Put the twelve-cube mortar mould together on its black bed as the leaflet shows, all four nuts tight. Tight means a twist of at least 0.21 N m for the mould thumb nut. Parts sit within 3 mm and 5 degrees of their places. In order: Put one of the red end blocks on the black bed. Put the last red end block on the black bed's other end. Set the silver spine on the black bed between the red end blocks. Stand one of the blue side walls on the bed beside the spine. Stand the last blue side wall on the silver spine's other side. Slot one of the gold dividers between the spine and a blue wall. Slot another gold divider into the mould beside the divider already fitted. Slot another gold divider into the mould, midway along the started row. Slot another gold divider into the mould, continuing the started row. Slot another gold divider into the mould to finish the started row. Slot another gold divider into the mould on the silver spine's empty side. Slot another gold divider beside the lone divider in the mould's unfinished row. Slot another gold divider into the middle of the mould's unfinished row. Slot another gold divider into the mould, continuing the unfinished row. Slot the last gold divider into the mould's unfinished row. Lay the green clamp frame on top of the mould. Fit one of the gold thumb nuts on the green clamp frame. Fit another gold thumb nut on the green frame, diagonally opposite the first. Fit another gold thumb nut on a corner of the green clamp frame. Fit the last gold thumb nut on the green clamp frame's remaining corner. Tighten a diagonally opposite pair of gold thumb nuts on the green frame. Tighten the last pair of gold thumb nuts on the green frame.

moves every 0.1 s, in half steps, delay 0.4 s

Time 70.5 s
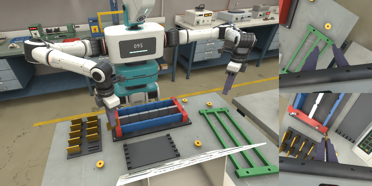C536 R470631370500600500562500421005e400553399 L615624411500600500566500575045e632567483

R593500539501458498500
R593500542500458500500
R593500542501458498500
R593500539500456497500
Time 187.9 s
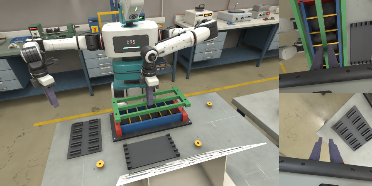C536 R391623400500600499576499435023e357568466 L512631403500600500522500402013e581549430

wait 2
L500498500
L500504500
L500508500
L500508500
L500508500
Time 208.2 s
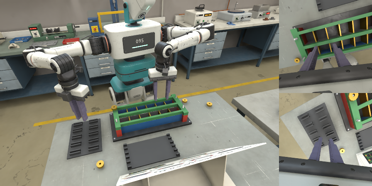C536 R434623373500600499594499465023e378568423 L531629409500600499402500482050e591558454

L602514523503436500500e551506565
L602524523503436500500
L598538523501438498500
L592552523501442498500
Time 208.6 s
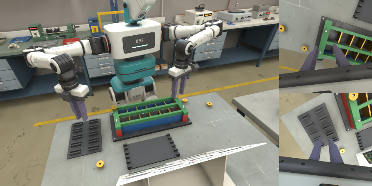C536 R434623373500600499594499465023e378568423 L554629414500600499424499435050e607558468

L587558520501444498500
L587560520501444498500e523522547
L587558520498446499500e518516543
L583550519498448499500e516520542
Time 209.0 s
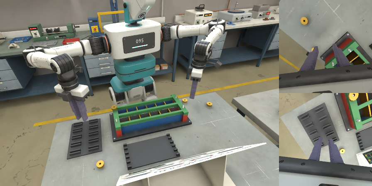C536 R434623373500600499594499465023e378568423 L577634420500600500464500407050e618561483

L564536515501460498500e509518524
L540522510501474498500
L519510504498488499500
L506504502
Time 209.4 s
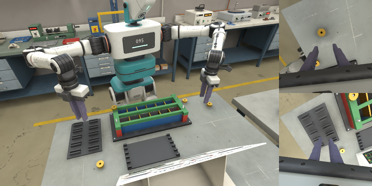C536 R434623373500600499594499465023e378568423 L597647424500600500507500400050e623566493

L501500498500500500500
hold
hold
hold
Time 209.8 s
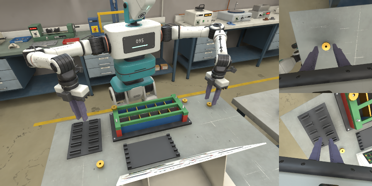C536 R434623373500600499594499465023e378568423 L607653427500600500529500404050e625569498

hold
hold
L498500499
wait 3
L500506500
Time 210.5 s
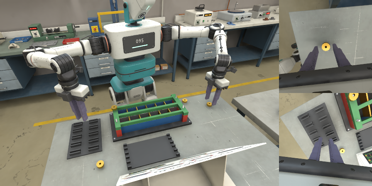C536 R434623373500600499594499465023e378568423 L607653427500600500529500404050e625569498

L500514500
L500522500
L500528500
L500524500
L498516499
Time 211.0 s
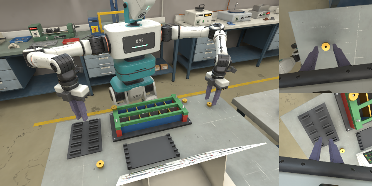C536 R434623373500600499594499465023e378568423 L607654426500600500529500404050e625569497

hold
L500502500
hold
hold
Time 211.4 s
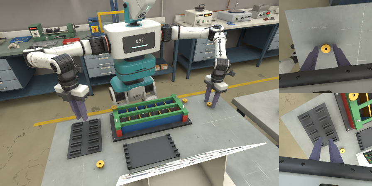C536 R434623373500600499594499465023e378568423 L607659426500600500529500404050e624572496

L500500500500500500460
L500500500500500500460
L500500500500500500460
hold
L500500500500500500470
hold
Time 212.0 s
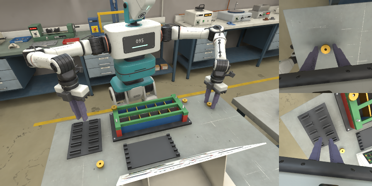C536 R434623373500600499594499465023e378568423 L607660426500600500529500404050e624572496

L500494500
L500484500
L488466493500492500500
L471448486500478500500
L451434476501462498500e489468472
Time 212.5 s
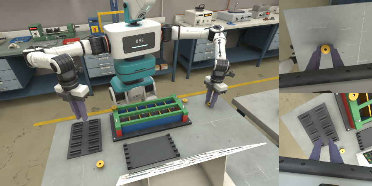C536 R434623373500600499594499465023e378568423 L607660426500600500529500404030e624572496

L435430467500450500500e480462453
L426430462500444500500
L423434460502440501500
L420442460502436501500
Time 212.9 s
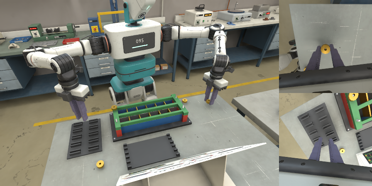C536 R434623373500600499594499465023e378568423 L602651424500600500540500408030e624570495

L413452456500434500500
L409468455500430500500e452472437
L407486454499428502500e444476434
L417500458497436500500
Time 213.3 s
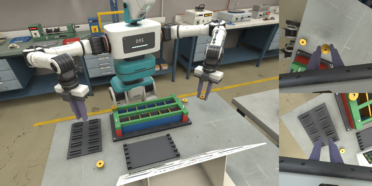C536 R434623373500600499594500465023e378568423 L586636415500600500575500434030e619562484

L433508466497448500500
L457512478499466502500
L481510489499484502500
L495508496500494500500
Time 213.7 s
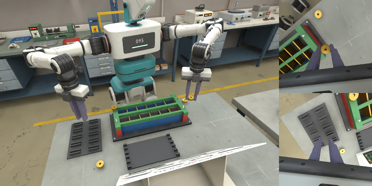C536 R434623373500600499594500465023e378568423 L565630406500600500598500482030e608556469

hold
hold
hold
hold
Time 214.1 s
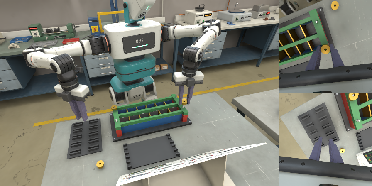C536 R434623373500600499594499465023e378568423 L558632401500600500600500504030e601556462

hold
L502498501
hold
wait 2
L500502500
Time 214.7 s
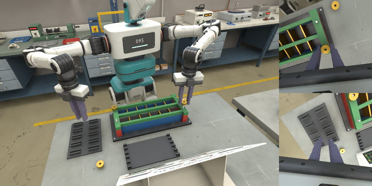C536 R434623373500600499594499465023e378568423 L558633401500600500600500504030e601557462

L500508500
L500510500499500502500
L497510500
L499510502
L500512500
L500512500
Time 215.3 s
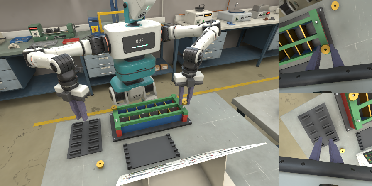C536 R434623373500600499594499465023e378568423 L558633401500600500600500504030e601557462

L500510500
L500510500
L500512500
L500508500
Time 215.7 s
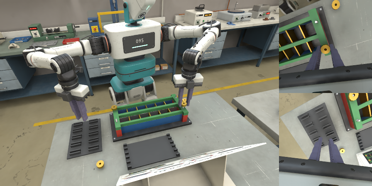C536 R434623373500600499594499465023e378568423 L558636402500600499600500504030e601558462

L500500500
hold
hold
hold
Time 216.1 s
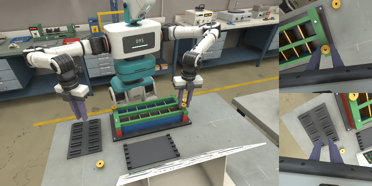C536 R434623373500600499594499465023e378568423 L558638401500600499600500504030e601559462

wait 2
L500500500500546500500
L500502500500592500500
L500502500500606500500e500508497
L500502500500606500500
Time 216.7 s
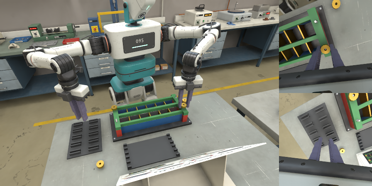C536 R434623373500600499594499465023e378568423 L558638401500600499600500504030e601560462

L500502500500606500500
L500502500500606500500e502506501
L498502499500608500500
L498502499498608499500
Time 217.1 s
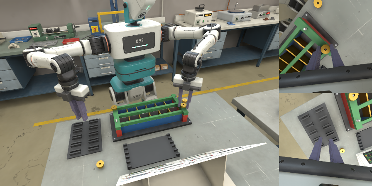C536 R434623373500600499594499465023e378568423 L558638401500600500587500451030e602561462

L498502499499606502500e505506504
L500502500499606502500
L500502500499608502500
L498502499500608500500e502506501
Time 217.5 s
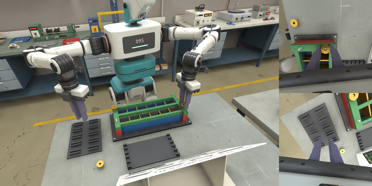C536 R434623373500600499594499465023e378568423 L558638401500600500523500403030e602563461

L498502499499606502500
L498502499499606502500
L500502500499608502500e502502501
L500502500499600502500
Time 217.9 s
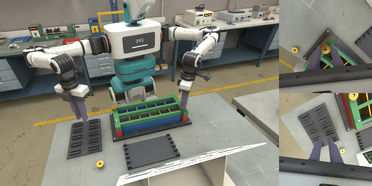C536 R434623373500600499594499465023e378568423 L558638401500600500444500417030e602565461

L500502500499560502500
L500502500499520502500
hold
hold
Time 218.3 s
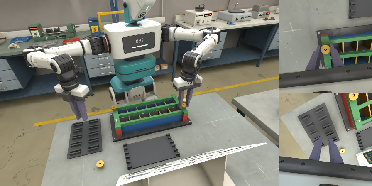C536 R434623373500600499594499465023e378568423 L558638401500600500401500485030e602566461

L500502500500500500520
hold
hold
hold
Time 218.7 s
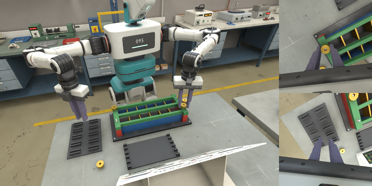C536 R434623373500600499594499465023e378568423 L558638401500600500401500512030e603566461

hold
hold
L500494500
L500486500
L500476500
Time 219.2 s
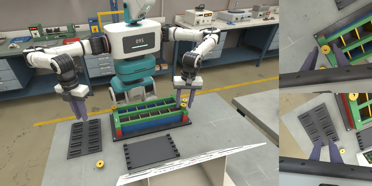C536 R434623373500600499594499465023e378568423 L558638401500600500401500513050e602566461

L500468500
L504470508500492500500
L508480523500476500500
L517490545500456500500e529488531
L526496566500434500500e543490549
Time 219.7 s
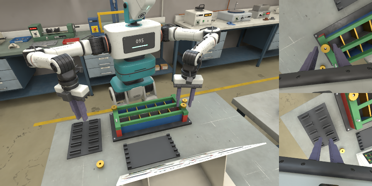C536 R434623373500600499594499465023e378568423 L558635401500600500401500512050e603565462

L532504581502418501500e551492565
L535512588502410501500e551496572
L535522588502410501500e547504575
L536536586503412500500
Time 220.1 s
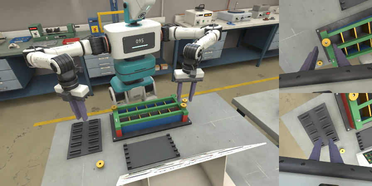C536 R434623373500600499594499465023e378568423 L560631407500600499400500494050e606562466

L528552573503426500500
L519564551503448500500
L511564528502470501500
L504558511500488500500
